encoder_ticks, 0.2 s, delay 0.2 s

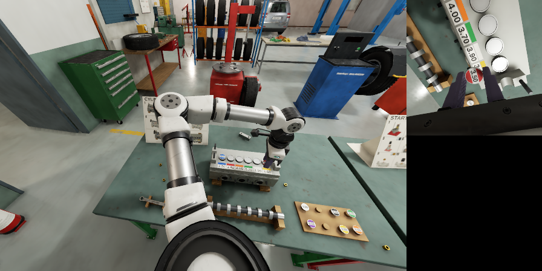R joints -30 105 91 116 77 82 14, 625 -208 993, 0 0 -100, 99 -15 0, 29. Torso joints 681. Base. Camera 251 12 1477, 71 10 -69, 14 -99 0
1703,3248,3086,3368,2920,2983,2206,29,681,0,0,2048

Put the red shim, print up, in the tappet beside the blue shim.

1558,3233,3105,3381,2945,2974,2284,0,681,0,0,2048
